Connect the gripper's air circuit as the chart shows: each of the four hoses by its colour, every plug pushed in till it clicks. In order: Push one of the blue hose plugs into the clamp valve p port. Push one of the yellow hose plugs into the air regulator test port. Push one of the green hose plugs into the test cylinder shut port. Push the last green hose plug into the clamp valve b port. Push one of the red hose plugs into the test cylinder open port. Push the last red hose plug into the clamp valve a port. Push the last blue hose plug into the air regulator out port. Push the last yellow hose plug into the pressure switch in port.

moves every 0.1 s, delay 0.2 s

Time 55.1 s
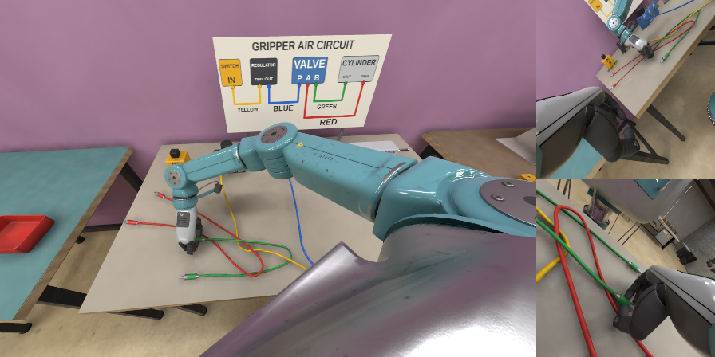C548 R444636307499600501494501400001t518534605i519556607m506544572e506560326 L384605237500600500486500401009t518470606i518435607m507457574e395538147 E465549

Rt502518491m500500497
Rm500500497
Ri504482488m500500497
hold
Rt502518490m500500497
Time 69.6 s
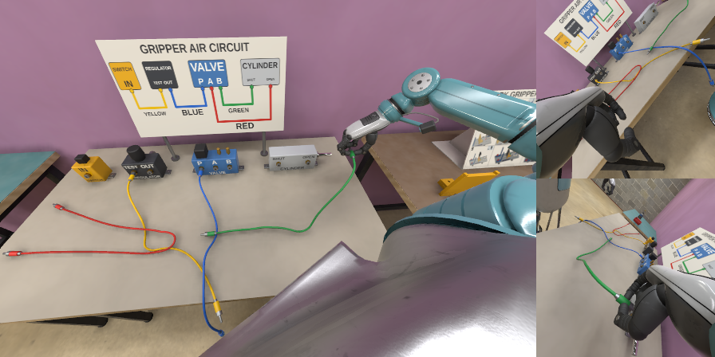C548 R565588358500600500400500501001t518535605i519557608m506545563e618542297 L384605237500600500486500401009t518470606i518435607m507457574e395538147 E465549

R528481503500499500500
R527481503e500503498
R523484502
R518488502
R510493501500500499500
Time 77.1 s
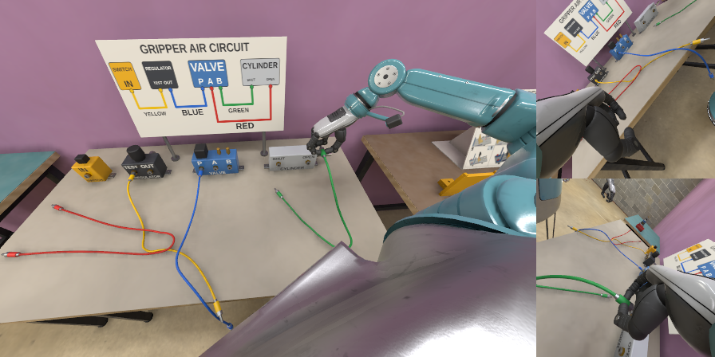C548 R533586352500600500400500494001t518535606i519557608m506545563e611538311 L384605237500600500486500401009t518470606i518435607m507457574e395538147 E465549

R460528494500499501500
R469536496
R478543498501499500500
R487547501e483504516
R493549503e484505514
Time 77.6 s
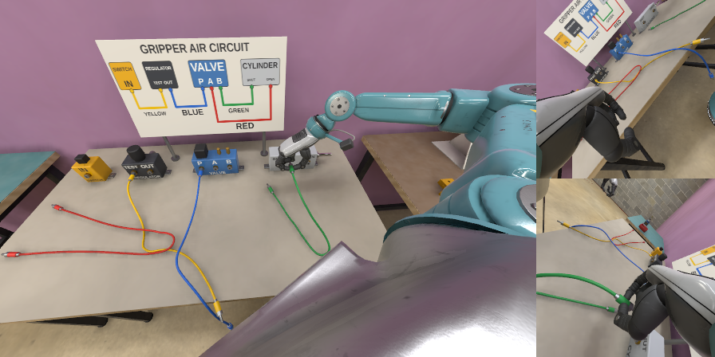C548 R515603349500600500400500492001t518535606i519557608m506545563e600538323 L384605237500600500486500401009t518470606i518435607m507457574e395538147 E465549

R497547510e482508514
R498544515e481510514
R498531518
R499517517
R499506511
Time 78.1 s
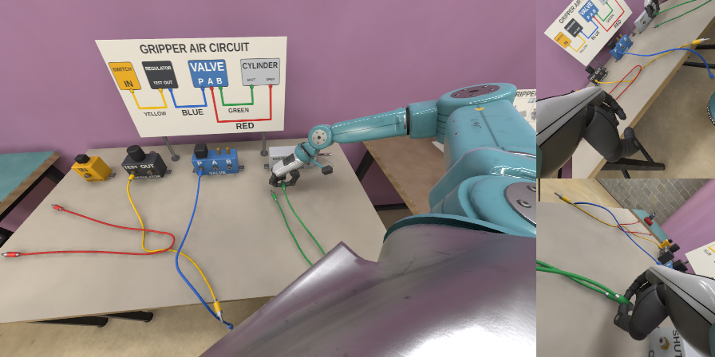C548 R512625354500600500400500492001t518535606i519557608m506545563e591542330 L384605237500600500486500401009t518470606i518435607m507457574e395538147 E465549

R500501505
hold
hold
hold
hold
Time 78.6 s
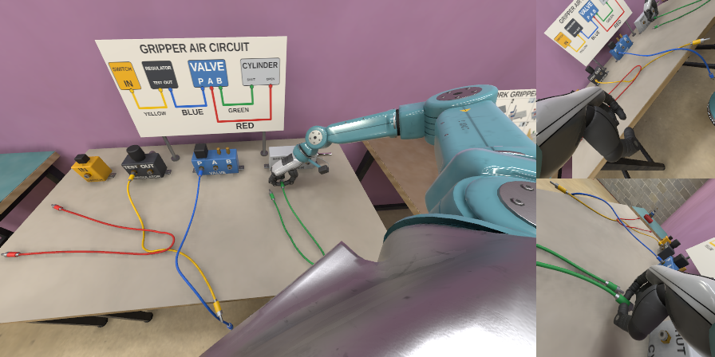C548 R512627357500600500400500492001t518535606i519557608m506545563e589543331 L384605237500600500486500401009t518470606i518435607m507457574e395538147 E465549

hold
hold
hold
hold
hold
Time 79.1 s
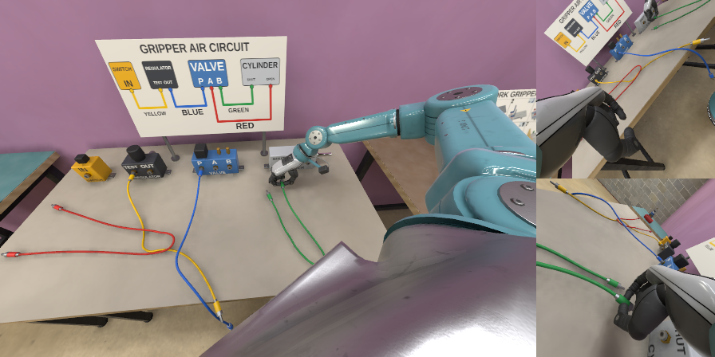C548 R512627357500600500400500492001t518535606i519557608m506545563e589543331 L384605237500600500486500401009t518470606i518435607m507457574e395538147 E465549

hold
R499500509499501500500
R498500519498501500500t502519489
R497500526497501500500
R497500528497501500500
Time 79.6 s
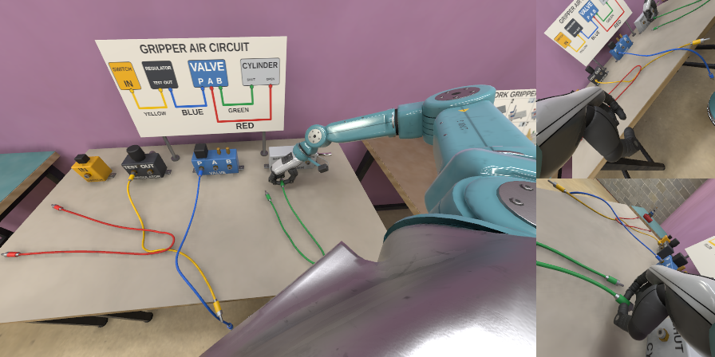C548 R511627361500600499400500493001t518535606i519557608m506545563e587544332 L384605237500600500486500401009t518470606i518435607m507457574e395538147 E465549

R497500525
R498500521500501500500
R499500515
R499500510
R499500508
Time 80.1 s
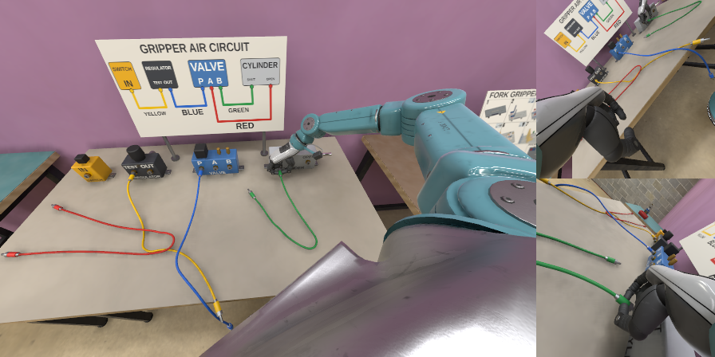C548 R510627372500600496400500494001t517535606i519557608m506545563e580546336 L384605237500600500486500401009t518470606i518435607m507457574e395538147 E465549

R499500507
R500500505
hold
R500500503
hold
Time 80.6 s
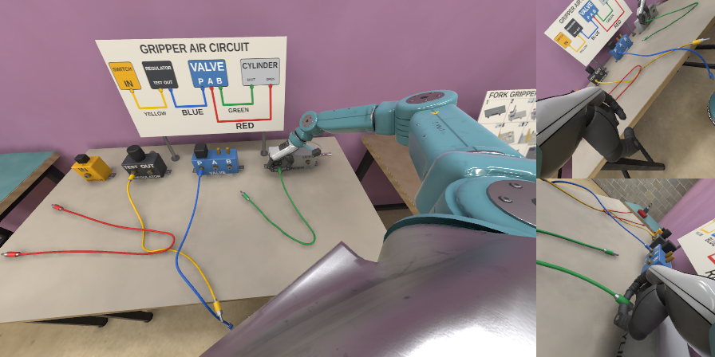C548 R510627375500600496400500494001t518535606i519556608m506545563e579547337 L384605237500600500486500401009t518470606i518435607m507457574e395538147 E465549

hold
hold
hold
hold
hold
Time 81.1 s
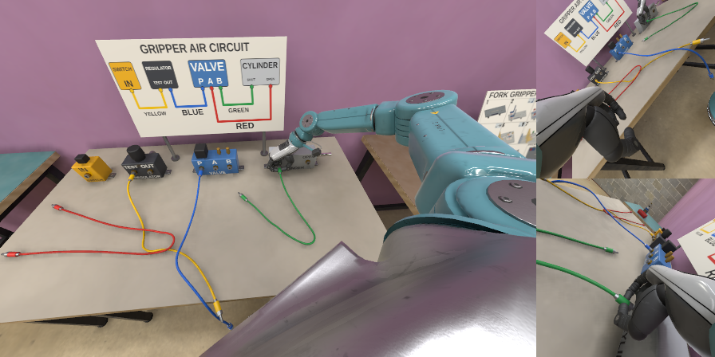C548 R510627375500600496400500494001t518535606i519556608m506545563e579547337 L384605237500600500486500401009t518470606i518435607m507457574e395538147 E465549

hold
R500500506
R499499509
R499499511
R500500510
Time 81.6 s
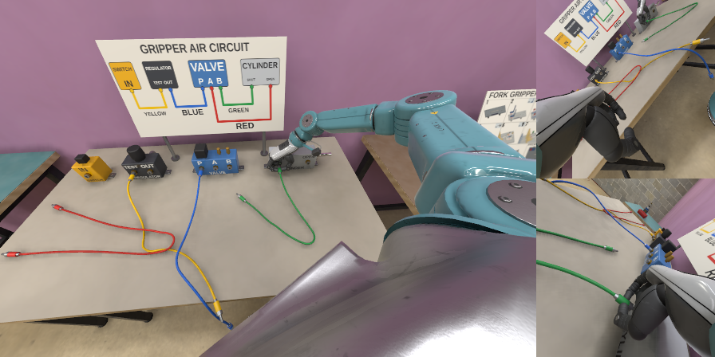C548 R510626376500600496400500494001t518535606i519556608m506545563e578547337 L384605237500600500486500401009t518470606i518435607m507457574e395538147 E465549

R500499511
R500499512
hold
R500500511
hold
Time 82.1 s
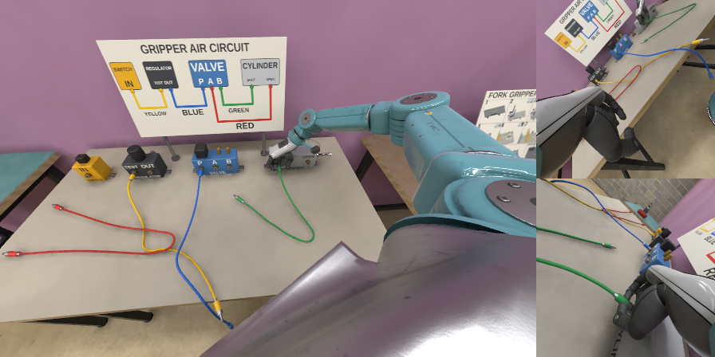C548 R509626378500600496400500493001t520535606i519556608m506545563e576548338 L384605237500600500486500401009t518470606i518435607m507457574e395538148 E465549

hold
hold
hold
hold
hold
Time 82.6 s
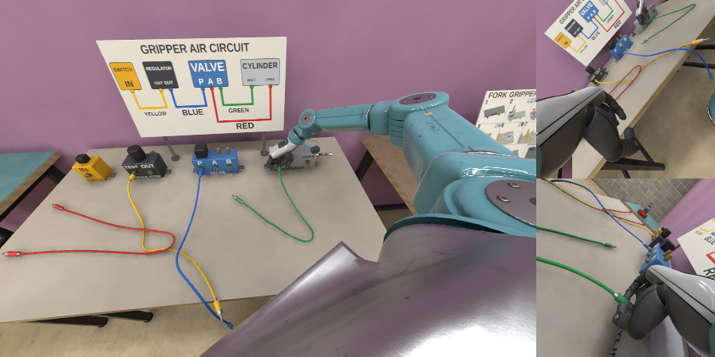C548 R509626378500600496400500493001t520535606i519556608m506545563e576548338 L384605237500600500486500401009t518470606i518435607m507457574e395538148 E465549

hold
hold
R502499511501501500500
R502499512
hold
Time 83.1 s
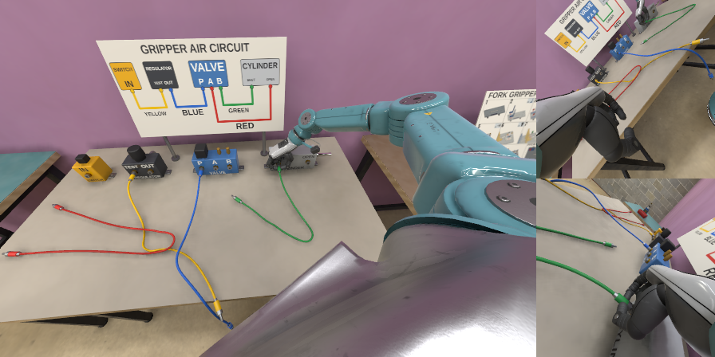C548 R509626378500600497400500493001t520535606i519556608m506545563e576548338 L384605237500600500486500401009t518470606i518435607m507457574e395538148 E465549

R501499509
R500499509
R499499509
hold
R499500509
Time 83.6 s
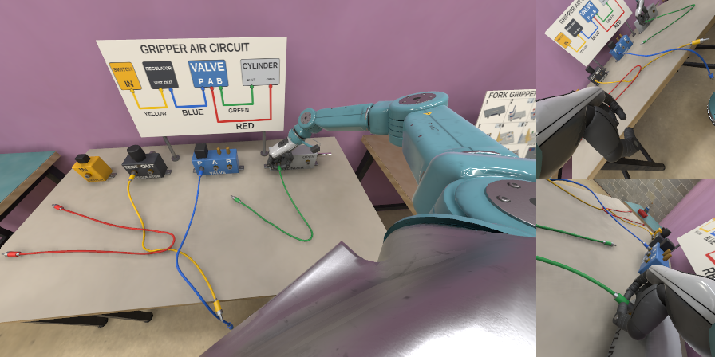C548 R509626378501600497400500493001t520535606i519556608m506545563e576548338 L384605237500600500486500401009t518470606i518435607m507457574e395538147 E465549

R499501509
hold
R500501509
R501501509
hold
R500500509
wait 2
R500500504
R500500500
R500500497e501495501
R499501496
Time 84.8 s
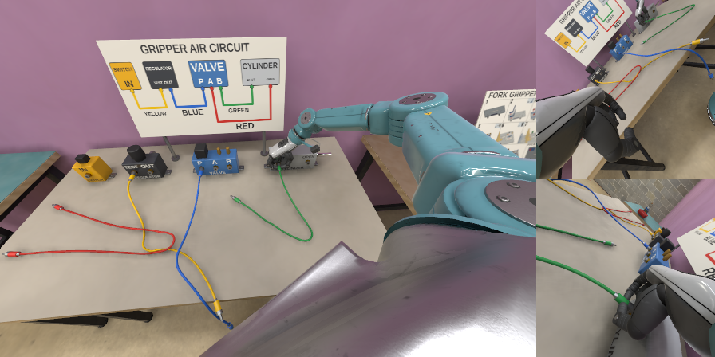C548 R509626378500600497400500493001t519535606i519556608m506545563e577548337 L384605237500600500486500401009t518470606i518435607m507457574e395538147 E465549

R499501496
hold
hold
R500500500500500500500
hold
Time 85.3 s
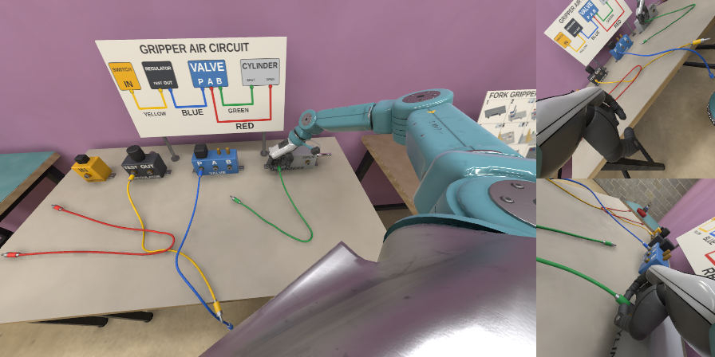C548 R509627377500600497400500494001t518535606i519556608m506545563e577547337 L384605237500600500486500401009t518470606i518435607m507457574e395538147 E465549

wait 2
Rt502516491i503484489
Rt501507497i501492496
Rt500499500i499500500
Rt500499500i500501500
Rt500498500i500501500
Rt500498500i500501499
Rt500496499i500504499m500500501
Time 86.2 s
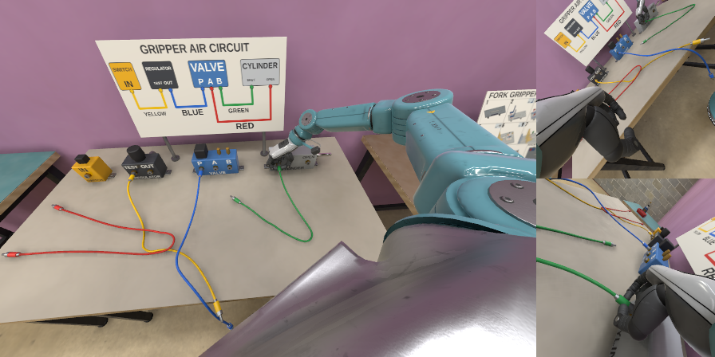C548 R509627377500600497400500494004t518532606i518559609m506545563e577547337 L384605237500600500486500401009t518470606i518435607m507457574e395538147 E465549

Rt499494500i499508499m500499505
Ri499506499m500498507
Rt500499501m500498508
R500499500t500502500i500499500m500500506
R500492496i500499500m500501504
R499483491499499500500
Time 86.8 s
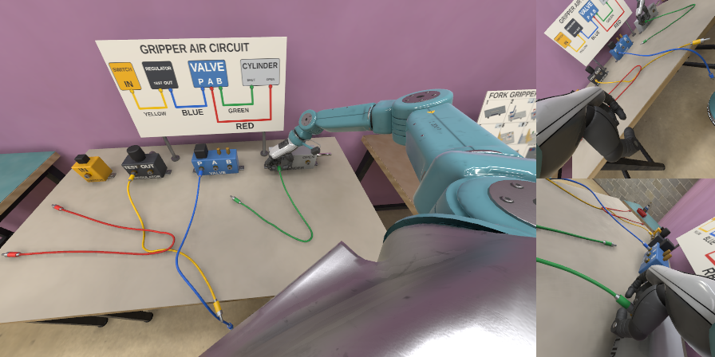C548 R509627377500600497400500494013t517527606i517566607m506543570e577547337 L384605237500600500486500401009t518470606i518435607m507457574e395538147 E465549

R490477484500493500500m500500502
R478477478500487500500m500500501
R468484475500481500500
R461494474500477500500e470499511
R458500473500475500500e462501512
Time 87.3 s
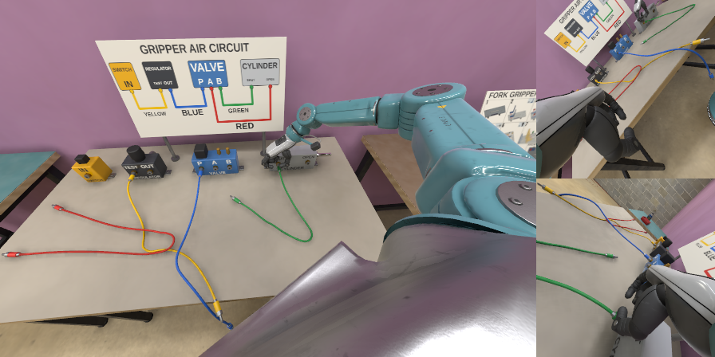C548 R503617370500600497402500481010t517529606i518565608m506543574e576543338 L384605237500600500486500401009t518470606i518435607m507457574e395538147 E465549

R458501474501475500500
R458501474501475501500
R458502474500475501500
R459505474500476500500e453507502
R461508476500478500500e452507499
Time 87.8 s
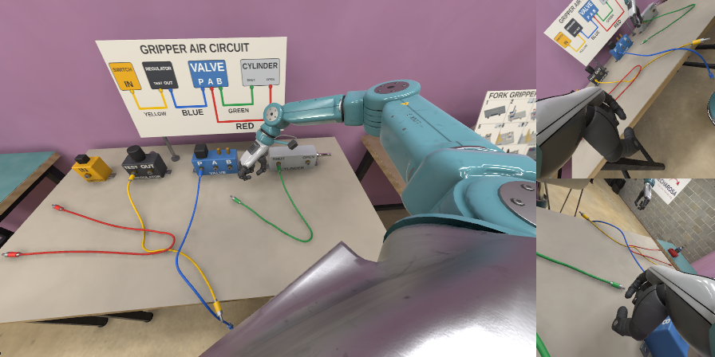C548 R482617356501600499420500440010t517529606i518565608m506543574e555546342 L384606237500600500486500401009t518470606i518435607m507457574e395538147 E465549

R472512482500483501500e462509497
R484515489500490501500
R493511495501496500500
hold
R500501500500500500500
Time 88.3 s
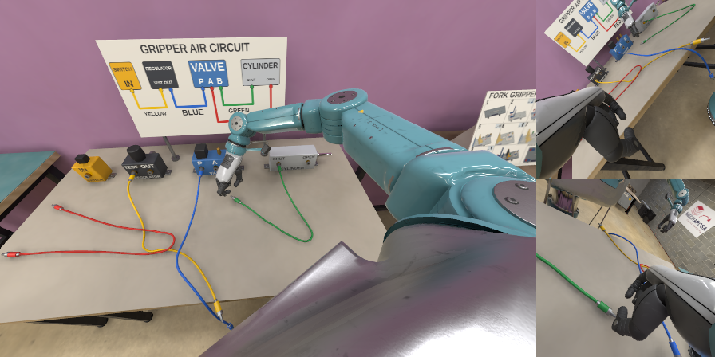C548 R467623346500600499441499419010t517529606i518565608m506543574e538550341 L384605237500600500486500401009t518470606i518435607m507457574e395538147 E465549

hold
hold
hold
hold
R503506499
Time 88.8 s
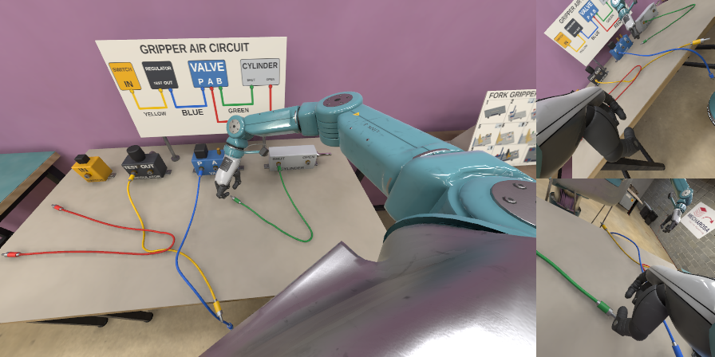C548 R467623346500600499442500419010t517529606i518565608m506543574e538550341 L384605237500600500486500401009t518470606i518435607m507457574e395538147 E465549

R507514498500501500500
R509521497501501500500
R508523497
R505521497
R502517499
R501512500
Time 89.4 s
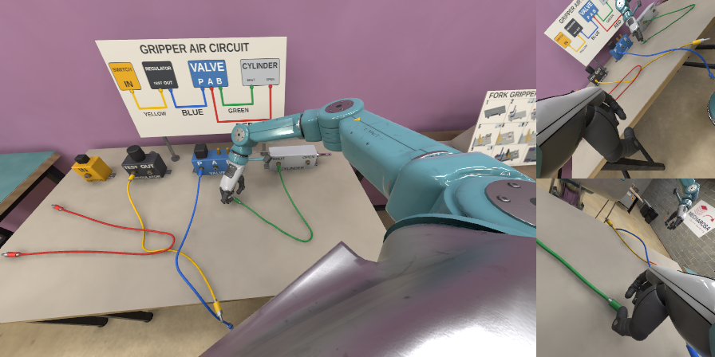C548 R470632345500600500441500419010t517529606i518565608m506543574e540555340 L384605237500600500486500401009t518470606i518435607m507457574e395538147 E465549

R500509500
hold
hold
hold
Rt500505500i500496501
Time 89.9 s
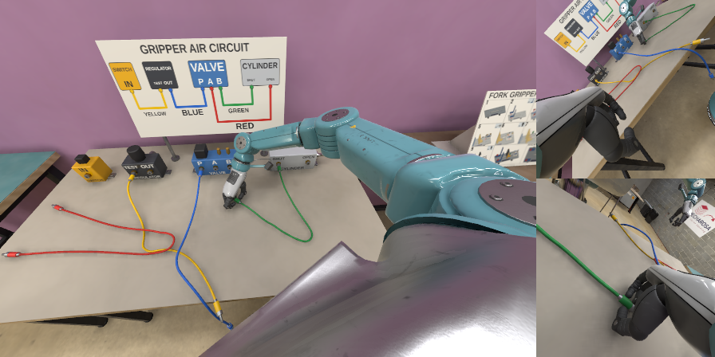C548 R470637345500600500441500419010t517529606i518564607m506543574e539558340 L384605237500600500486500401009t518470606i518435607m507457574e395538147 E465549

hold
hold
Rt501502500i501495500
hold
Rt501500499i501498499
Rt501508495i501492495m500500498
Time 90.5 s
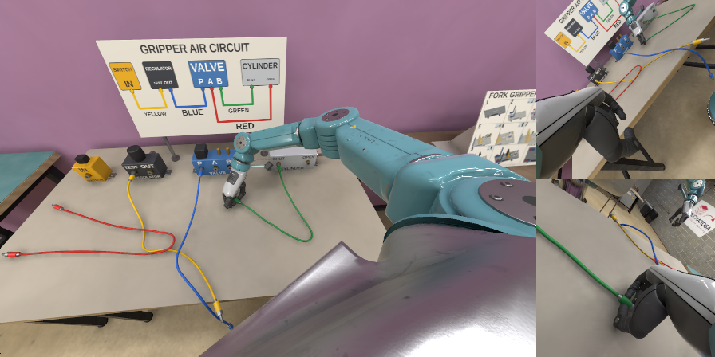C548 R470636345500600500441500419003t517534606i518561608m506543574e539558340 L384605237500600500486500401009t518470606i518435607m507457574e395538147 E465549

Rt502515491i503486491m500500497
Rt502517490i503485491m500500497
Rt502517491i503484492m500500497
Rm500500497
Ri503484491m500500497
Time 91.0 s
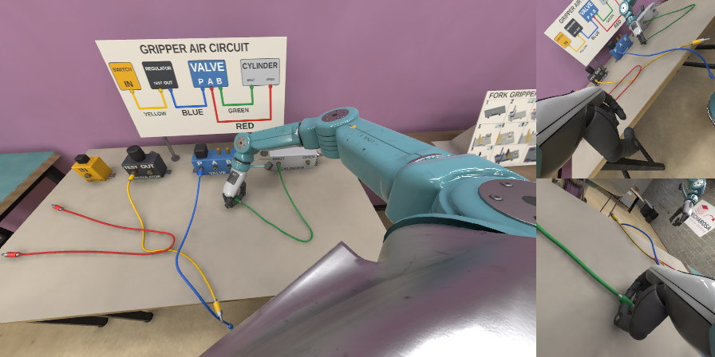C548 R471637345500600500441500419000t518535604i519558606m506543571e539558340 L384605237500600500486500401009t518470606i518435607m507457574e395538147 E465549

Rm500500497
R501499500
R501491500t502517490m500500497
R500480500500502501500e507485505
R497471500500507501500m500500497
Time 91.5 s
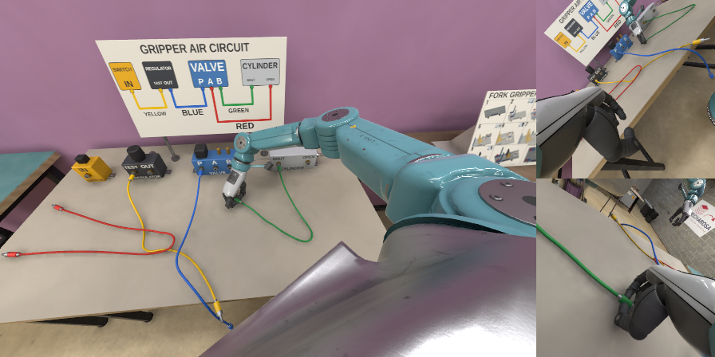C548 R471636345500600500441500419000t518536605i519558607m507543567e540557340 L384605237500600500486500401009t518470606i518435607m507457574e395538147 E465549

R496470500500512500500
R495478500500517500500
R495488500499520500500m500501499
R495496500499520500500
R495498500500520500500
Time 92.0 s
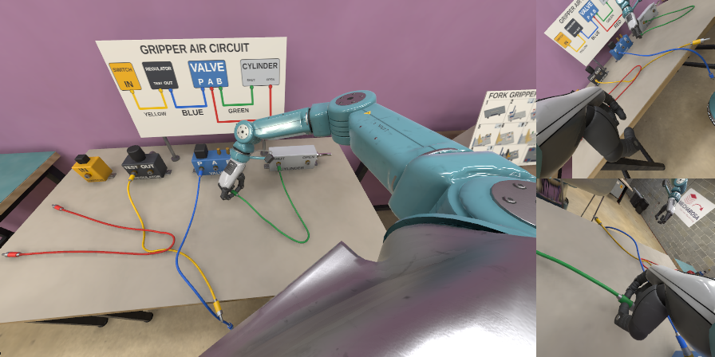C548 R469624345500600501426500433000t518536605i519558607m507544563e547549342 L384606237500600500486500401009t518470606i518435607m507457574e395538147 E465549

R495500500500520501500e507489502
R495501501500520501500
R494501502500520500500
R494502503500520500500
R494504507500520500500
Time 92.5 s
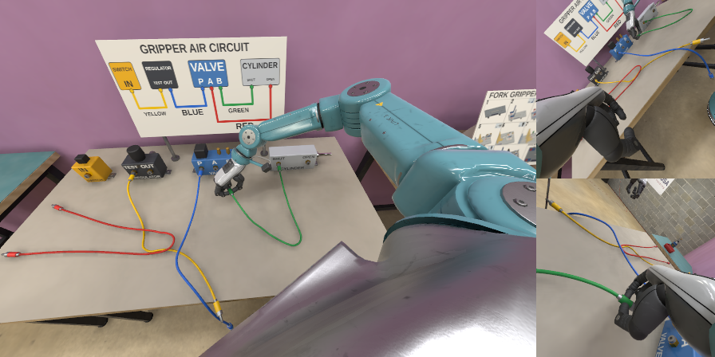C548 R466623345500600500407500464000t517536605i519558607m506544563e550543343 L384605237500600500486500401009t518470606i518435607m507457574e395538147 E465549

R494506512500518500500
R496508516500512500500
R498509517
R499506512
hold
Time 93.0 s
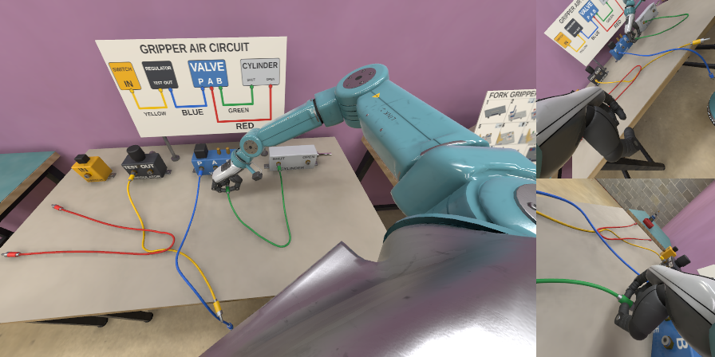C548 R464626351500600500400500492000t517536605i519558607m506544563e547541343 L384605237500600500486500401009t518470606i518435607m507457574e395538147 E465549

hold
hold
R500500500
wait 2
R499500509499502500500
R498500518497504500500
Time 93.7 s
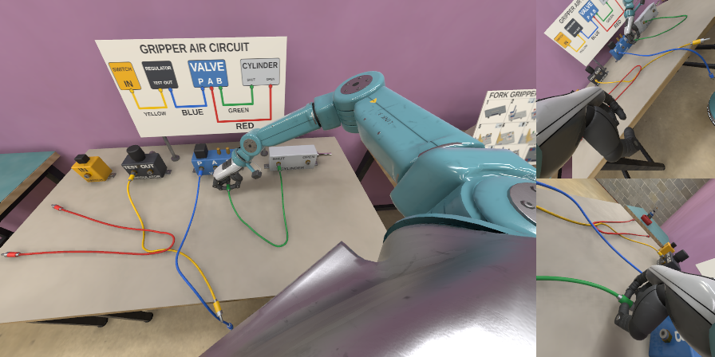C548 R463627353500600500400500491000t517536605i519558607m506544563e547542343 L384605237500600500486500401009t518470606i518435607m507457574e395538147 E465549

R497500525496505500500
R497500527497505500500e492511498
R498500525498503500500e491508498
R499500520
R499500514500501500500
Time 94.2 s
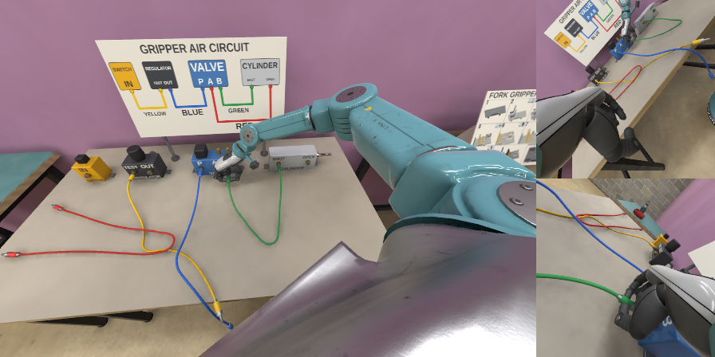C548 R462627364500600495400500499000t517536605i519558607m506544563e544548342 L384606237500600500486500401009t518470606i518435607m507457574e395538147 E465549

R499500510
R499500508
R499500507
R500500505
R500500504
